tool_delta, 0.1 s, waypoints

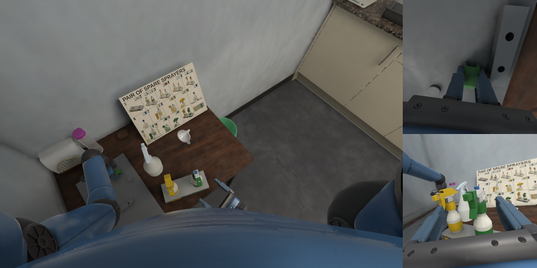R 33 823 172, -77 -17 61, 62 0 78, 94. L -444 961 286, 0 100 0, -55 0 84, 24. Base. Camera 990, 0 88 47, 100 0 0

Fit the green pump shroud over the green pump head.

R500500500500500499500 L499499487500500500490 B501500500
